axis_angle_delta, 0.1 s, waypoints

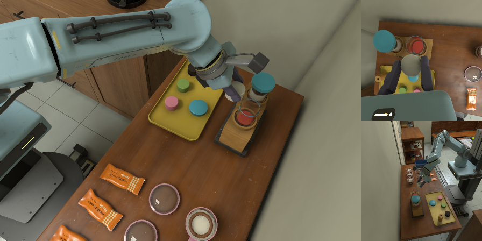R 659 432 226, 61 17 -77, 29 -96 2, 41. Camera 705 91 661, -23 44 -87, 86 51 3

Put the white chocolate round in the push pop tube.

position: 1.4 0.4 -0.1; rotation: -0.01 -0.20 0.98 0.4; gripper: 3.6
